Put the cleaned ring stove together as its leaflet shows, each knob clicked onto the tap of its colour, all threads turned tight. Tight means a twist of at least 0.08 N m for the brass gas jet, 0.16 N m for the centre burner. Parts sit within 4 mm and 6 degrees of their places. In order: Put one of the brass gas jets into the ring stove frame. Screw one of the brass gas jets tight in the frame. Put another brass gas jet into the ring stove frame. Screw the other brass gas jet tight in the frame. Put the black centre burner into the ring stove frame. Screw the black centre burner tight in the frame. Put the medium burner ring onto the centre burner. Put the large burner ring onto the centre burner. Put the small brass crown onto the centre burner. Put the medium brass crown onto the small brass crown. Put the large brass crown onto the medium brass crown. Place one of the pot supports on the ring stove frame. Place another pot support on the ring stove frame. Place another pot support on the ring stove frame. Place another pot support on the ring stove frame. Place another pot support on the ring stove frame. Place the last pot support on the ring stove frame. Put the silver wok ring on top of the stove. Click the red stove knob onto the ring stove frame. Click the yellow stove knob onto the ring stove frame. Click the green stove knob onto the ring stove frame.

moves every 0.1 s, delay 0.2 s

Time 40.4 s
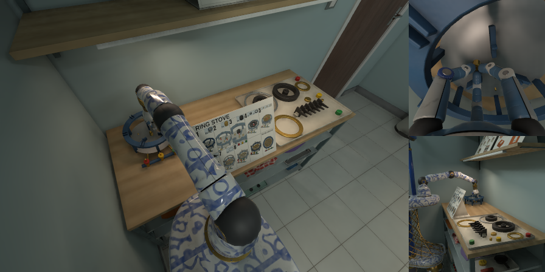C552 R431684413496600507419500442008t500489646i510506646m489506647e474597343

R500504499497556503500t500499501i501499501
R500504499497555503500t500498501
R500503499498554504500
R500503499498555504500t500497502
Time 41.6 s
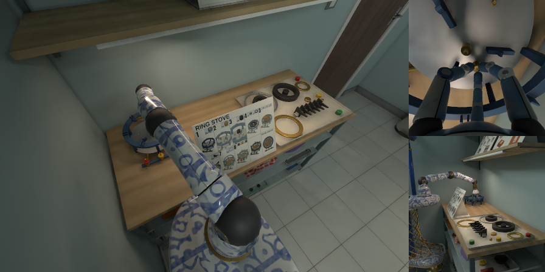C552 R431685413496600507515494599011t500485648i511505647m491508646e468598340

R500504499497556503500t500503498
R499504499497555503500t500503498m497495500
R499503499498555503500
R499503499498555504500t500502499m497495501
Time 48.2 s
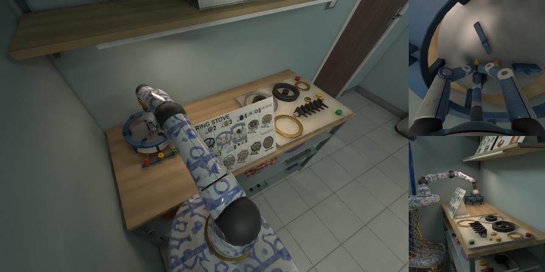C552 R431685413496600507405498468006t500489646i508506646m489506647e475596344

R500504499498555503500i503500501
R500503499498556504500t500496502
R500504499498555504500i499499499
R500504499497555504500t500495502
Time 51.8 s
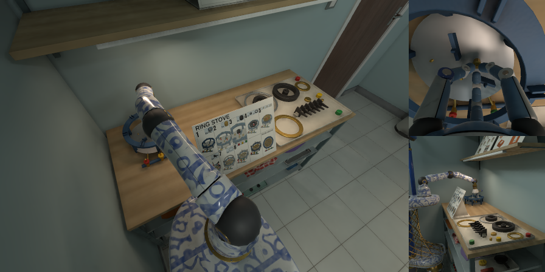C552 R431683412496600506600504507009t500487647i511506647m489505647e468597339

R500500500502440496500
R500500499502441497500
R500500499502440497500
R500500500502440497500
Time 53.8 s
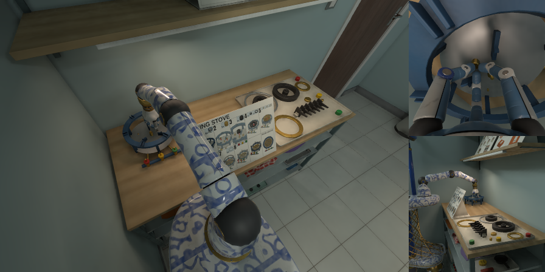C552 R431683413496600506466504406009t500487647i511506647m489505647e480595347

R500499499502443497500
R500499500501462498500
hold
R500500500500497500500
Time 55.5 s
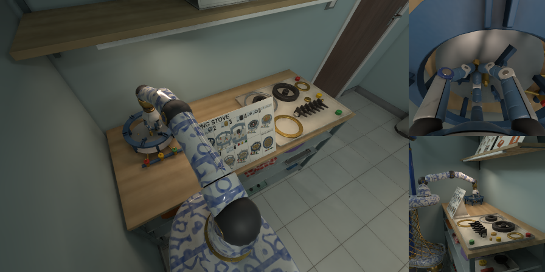C552 R431685413496600507475506403008t500488647i510505646m489506646e480597347

R501504500497557503500i502501501
R501504499497556503500
R501503499497556503500
R501503499498557503500i502501501
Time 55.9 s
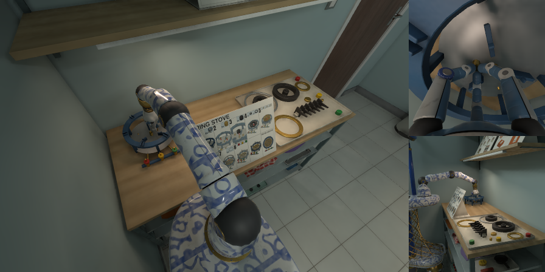C552 R431685413496600507413500450008t500489646i510506646m489506646e477597346

R500503499498557503500i500500501
R500503498497557504500i499500500
R501504499497557504500t500497502
R500504499497556503500t500496502
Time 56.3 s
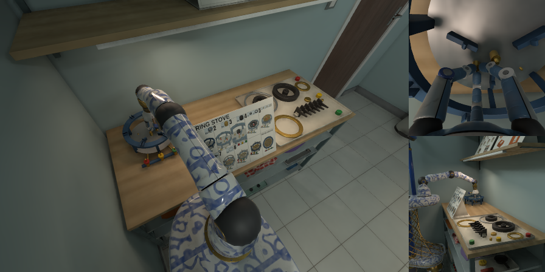C552 R431685413496600507404494528007t500491645i511506647m489506646e475596344

R500503499498556503500t500494503
R500504499498556503500
R500504499498557504500t500493504m500499501
R501503499497557504500t500492504
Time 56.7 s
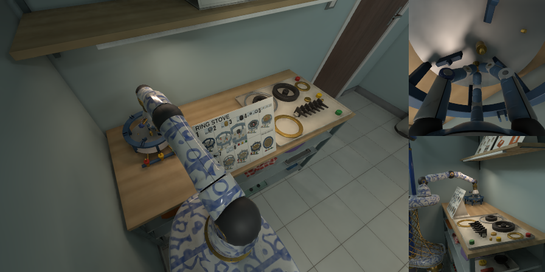C552 R431685413496600507453492588006t500491645i511506647m489507646e473597343

R501504499497556504500t500491504m500498501
R500504499497557503500t500492503
R500504499498557503500t500499500m498497501
R500503499498557503500t500504498
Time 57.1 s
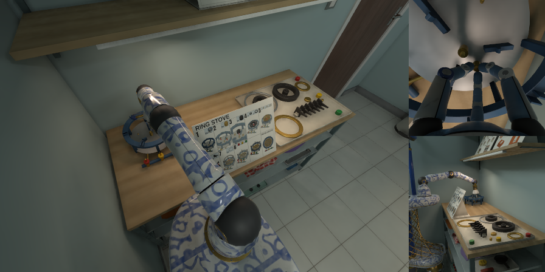C552 R431685413496600507531495595011t500483649i511506647m491508646e471598342

R499503499498556504500m497497501
R499503499497557504500t500504498i499500499m496497501
R499504499497557504500
R499504499498557504500m495497501
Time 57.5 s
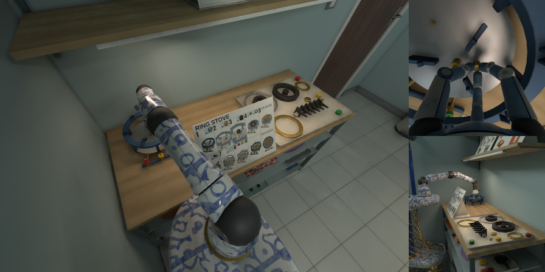C552 R431685413496600507590501544008t500487647i511506647m492506646e469598340

R499503499498557503500i499501500m495498502
R499503500498556503500m494498502
R499503500498556504500
R500503500498554504500i499501500m495499502
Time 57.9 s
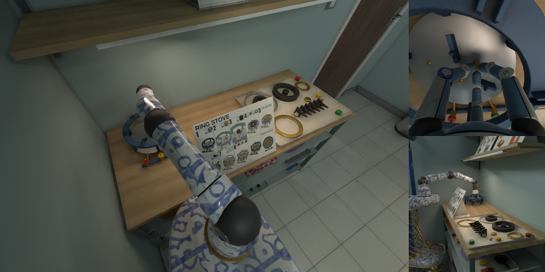C552 R431685413496600507594506465007t500488646i511506646m491505646e467599339

R500503500498537502500
R499503500499516501500m496501502
Ri500502501
Rm499502501
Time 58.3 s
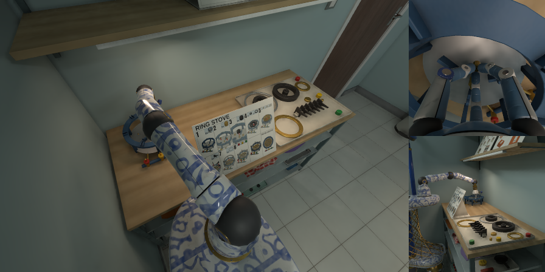C552 R431686413496600506564508423009t500488646i510505646m487504647e466600338

Rm501501500
R500501499m503501499
R500499499i500502502m504501499
R500495499
R500491499500497500500m502500499
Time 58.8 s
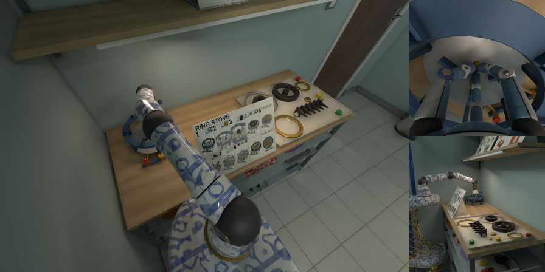C552 R431685413496600507564508423009t500488646i510505646m487506648e466600338

R500492500501479499500
R500496500501456497500i500499499
R500500500502443496500
R500500500502440497500
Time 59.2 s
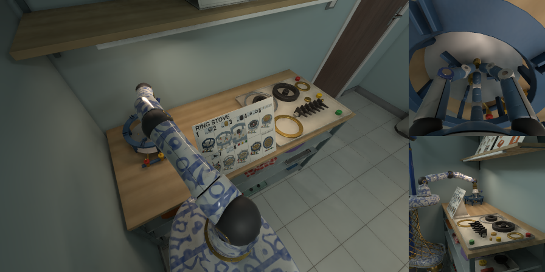C552 R431683413496600506584507446008t500488646i510507648m490506647e467598338

R500500499502441497500
R500499500502441497500
R500500500502440496500
R500500500502439496500
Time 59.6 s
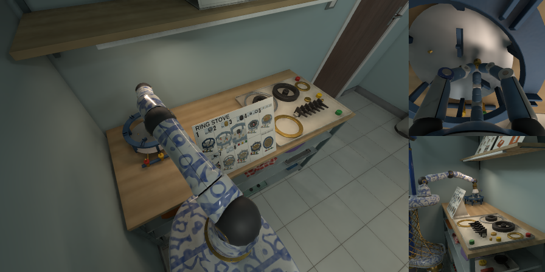C552 R431683413496600506596502527008t500488646i510506647m490506647e469596340

R500500499502440497500
R501500500502440497500
R500500500502440497500
R500499500502440497500
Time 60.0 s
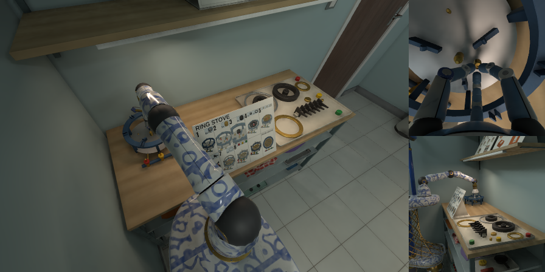C552 R431683413496600506542496591008t500488646i510506647m490506647e472595341

R500499500502441497500
R500500500502441496500
R500500500502440496500
R500500499502440497500
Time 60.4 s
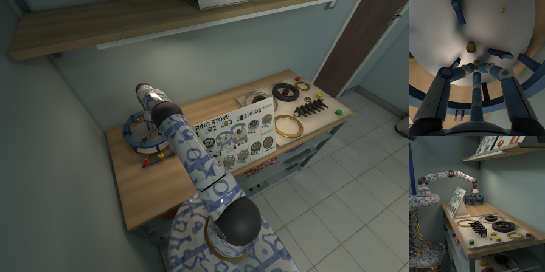C552 R431683413496600506459492591008t500488646i510506647m490506647e474595343

R500500499502440497500
R500500499502440497500
R500500500502440496500
R500500500503441496500
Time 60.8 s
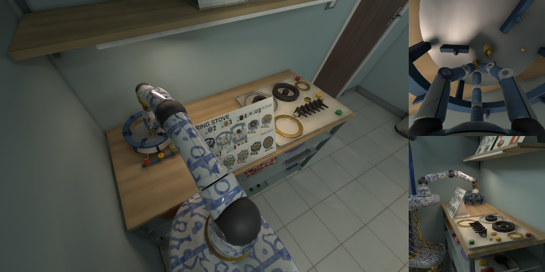C552 R431683413496600506404494527008t500488646i510506647m490506647e477595345

R500500500502441497500
R500499500502440497500
R500500500502440497500e504501502
R500500499503440497500
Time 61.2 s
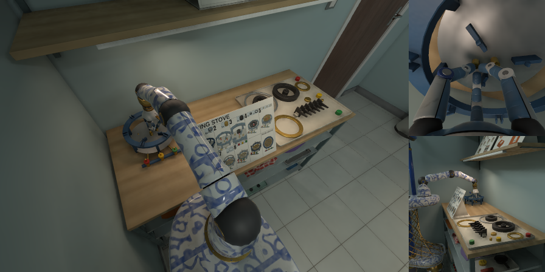C552 R431683413496600506416500445008t500488646i510506647m490506647e480595347

R500500499503440497500
R500499500502440497500
R500500500502440496500
R499500500503443497500
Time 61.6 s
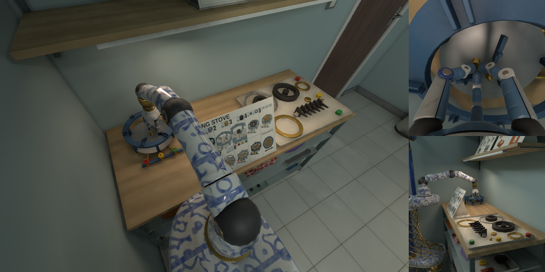C552 R431683413495600506487505401008t500488646i510506647m490506647e482595348

R500500500502462498500
R500499500501484499500
R500500500
hold
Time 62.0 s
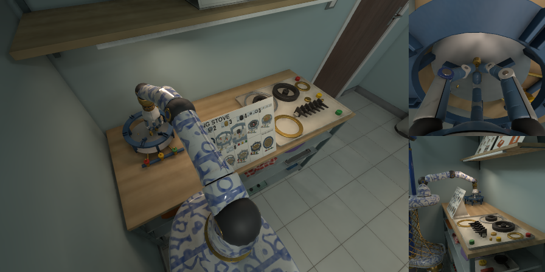C552 R431683413496600506542508409008t500488646i510506647m490506647e483596349

hold
R500503501
R500508501
R500510500
R500509500500503500500
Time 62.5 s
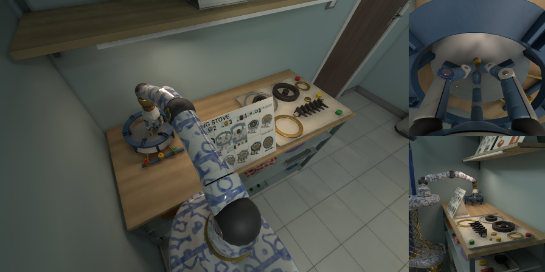C552 R431684413496600507541508409008t500488646i510506647m490506647e483597349

R499507500499520501500
R498505500498541503500i503501502
R498504500498553504500
R499503500498556504500i504501503
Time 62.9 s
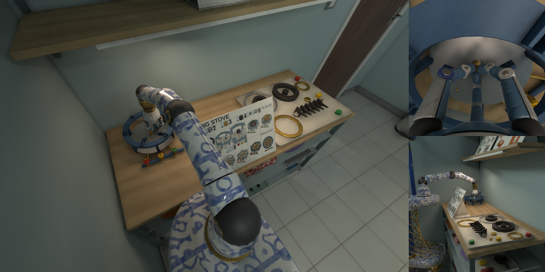C552 R431685413496600507524507403006t500488646i508505644m490506647e481598349

R499503500497556503500i504502504
R500504500497557503500i504503504
R500504500498556503500i504504504
R500503500498557503500i505505504
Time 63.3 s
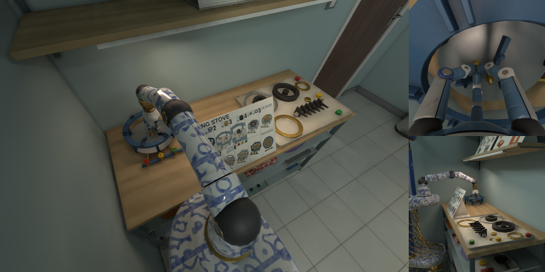C552 R431685413496600506448503415006t500488646i509503645m490506647e480597347

R500503500497557503500i506506505
R500504499497557504500i507507505
R499504499498556503500i508508505
R500504500498556503500
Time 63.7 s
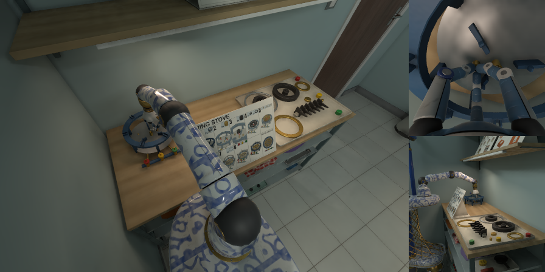C552 R431685413496600506402497479005t500488646i507502645m490506647e477597346

R499503499498556503500i510509506
R499503499498557504500i511511506
R499503500498557504500i511511506
R499504500498556503500i512512506
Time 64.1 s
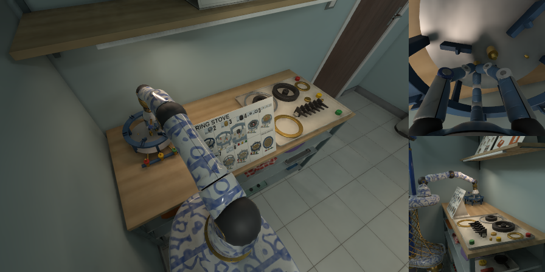C552 R431685413496600507417493555005t500488646i507502645m489506647e475596344

R499504500497556503500i512512506
R499503500498557504500i512512506
R499503500498557503500i512512506
R500504501498557503500i512512505
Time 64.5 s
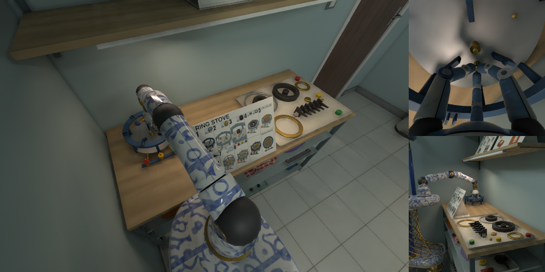C552 R431685413496600506482493598007t500488646i509504646m489507647e473597343

R500503500498556503500i500500499
R499502499498556504500i493493496
R499502499498556504500i492492496
R499503499498556503500i494494497m497497501
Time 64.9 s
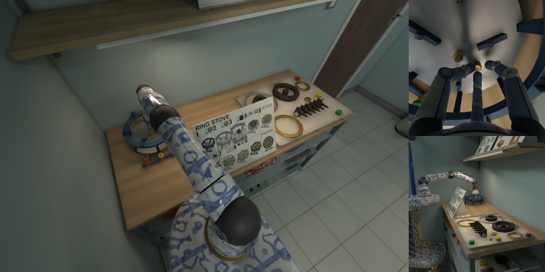C552 R431685413496600507558497581015t500488646i518514650m492508646e471598342

R499503499497557503500i497497499m496497502
R499503500498557504500t500500501m495496502
R500503500498556504500
R499503499498556503500i498499500m495495502
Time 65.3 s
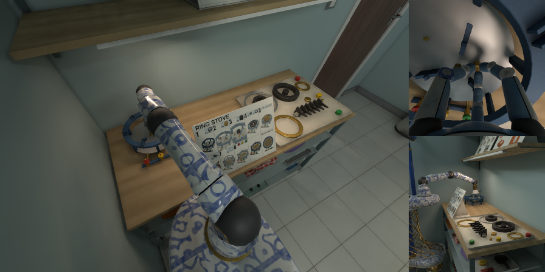C552 R431685413496600506599503515009t500488646i512506647m492508646e469599340

R500503500497557503500t500499500
R500503500498555503500i497501499m499498500
R500503500499537502500t500498500i496502499
R500503499499515501500t500498501m501500499
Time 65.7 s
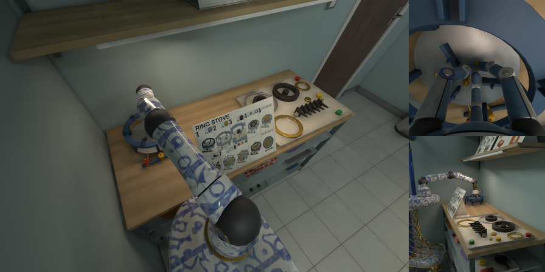C552 R431685413496600506579507439009t500489646i512504647m486504648e467600339

Ri496504499m502500498
Rm503500498
Rt500496501i498506500m502502498
R499501499t500492501i502509501m498504499
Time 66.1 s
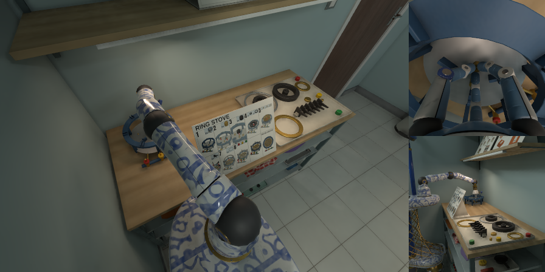C552 R431686413496600507564508423010t500488647i512503646m486505647e467600339

R500499499t500491500i503509500m497505499
R499494499t500493500i504507500
R499489500500498500500t500499499i503501500m498502500
R500491500501479499500t500502500i502498501m500500501
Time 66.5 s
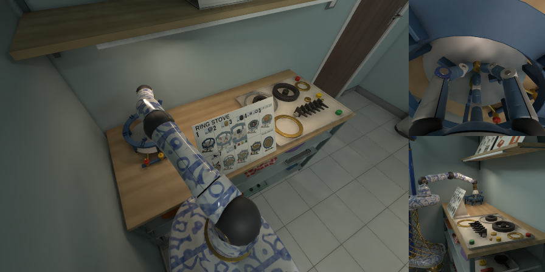C552 R431685413496600506564507423020t500480647i513511646m485508646e467599339

R500496500502457497500t500503500i501496501
R500499500502444496500
R500500500502444497500
R500500500501461498500
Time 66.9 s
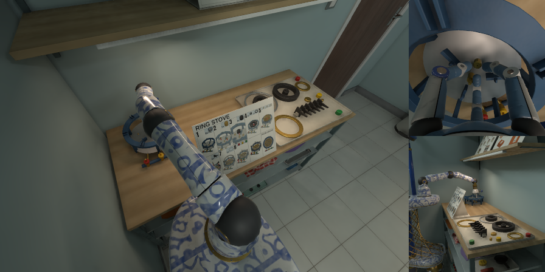C552 R431683413496600507589507454021t500481647i516510647m484509647e468597339

hold
R500500499500497500500
hold
hold
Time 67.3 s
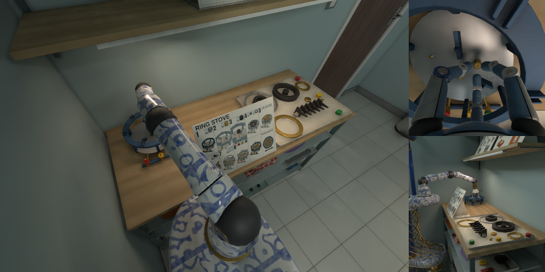C552 R431683413496600506600504497020t500482647i515509647m485509647e469597340

hold
R501506500500494499500
R501511500500489499500
R500512501501486499500
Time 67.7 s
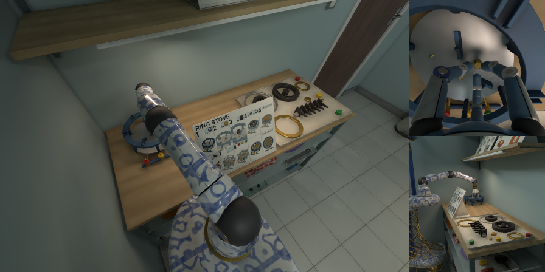C552 R431683413496600506600505498020t500482647i515509647m485509647e469597340

R500509500501486500500
R500506500500491500500
R500502500
hold
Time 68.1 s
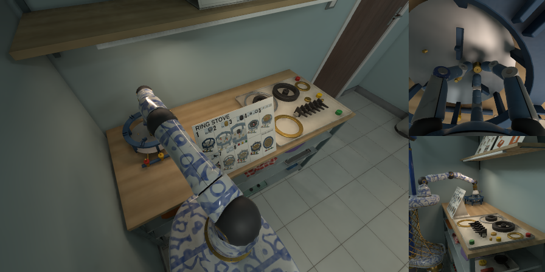C552 R431687413496600506598503517020t500482647i516509647m485509647e470600341

Ri499500499m499500500
Rt500503500i499499499m502498500
Rt500504498i495497497m504497498
R500500500501500500500t500512494i484491491m514491492
Rt500519489i474485483m523486483
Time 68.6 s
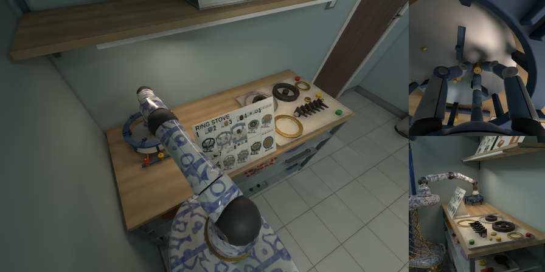C552 R431688413496600506598503518018t500483647i516509647m486508646e470600341

R500499500500501500500t500516491i478487486m520489487
R500499500500508500500t500516491i477486485m521489486
R500498500500515501500t500517491
R500498500499518501500
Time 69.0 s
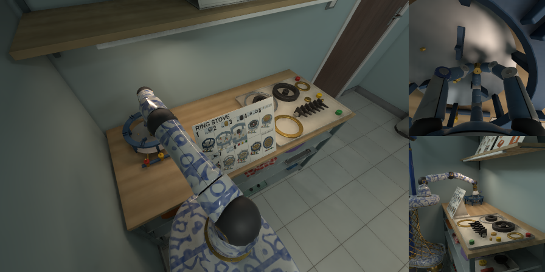C552 R431688413496600506599503517013t500486645i513508646m489506645e469600341

R500499500499519502500i476487484
R500499500500519501500t500519489i472487481m521485484
R500499500500518501500t500521487i470486478m522482481
R500499500500512501500t500523485i467487475m523480479
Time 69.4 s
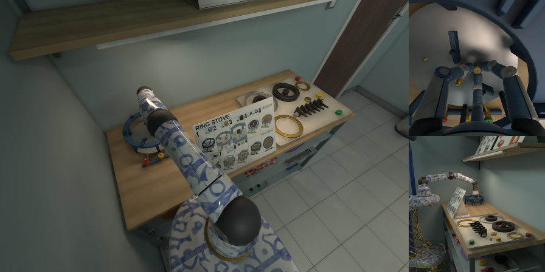C552 R431688413496600506599505491012t500486645i515505646m491509645e469600340

R500499500500506501500t500523486i467488476m521479480
R500499500501502500500t500522486
Ri466489476
hold
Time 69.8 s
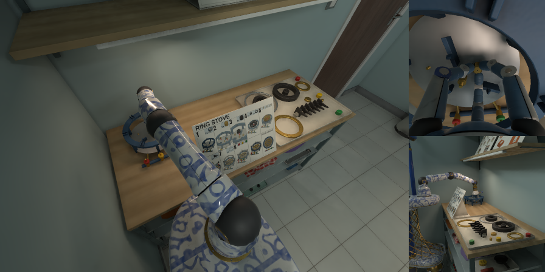C552 R431688413496600506597505477012t500486645i515504646m492509644e469600340

Rm520479480
hold
hold
Rt501522486i465490476m520478480
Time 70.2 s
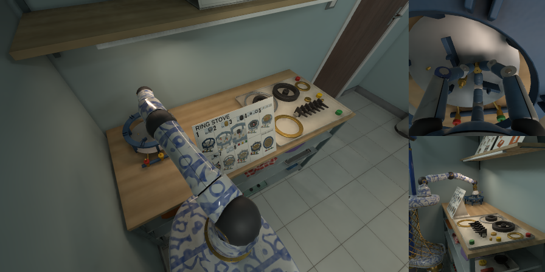C552 R431688413496600506597505477012t500486645i515505646m492508644e469600340

R500498501
hold
hold
hold
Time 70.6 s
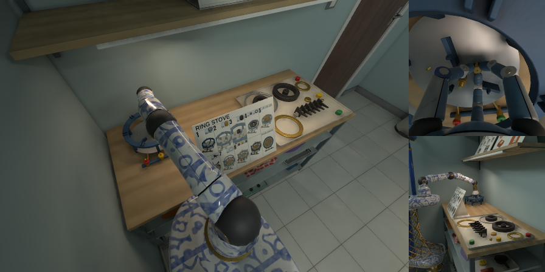C552 R431688413496600506597505477012t500486645i514506646m490508645e469600340

R500498499500499500500t500512494i482493490m513489491
R500498499500498500500t500501500i500499500m501500500
R500497499500497500500t500499500i501500500m500501500
R500495499501497500500
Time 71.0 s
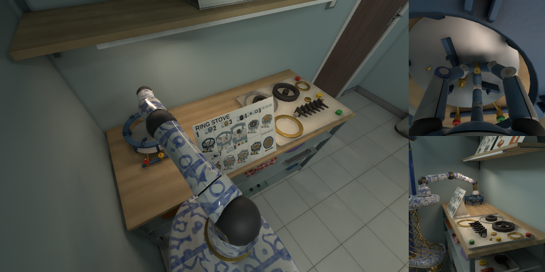C552 R431688413496600506597505478013t500486645i514506646m489507645e469600340

R501492500500497500500t500501499i498500499m501499499
R501490500
R501490500500497500500i499500500m499500500
R500491500501495500500t500499501i500501500m497500501
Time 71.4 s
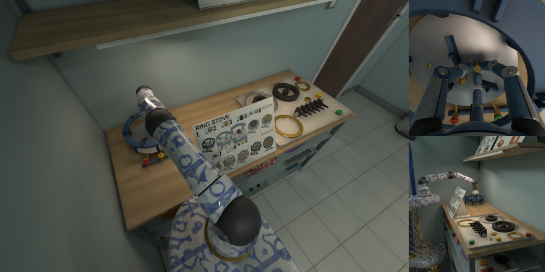C552 R431685413496600506598505482014t500485645i515507646m489508645e469598340

R500493500t500498501m496501501
Rm497501501
Rt500498501i501501501m498501501
hold
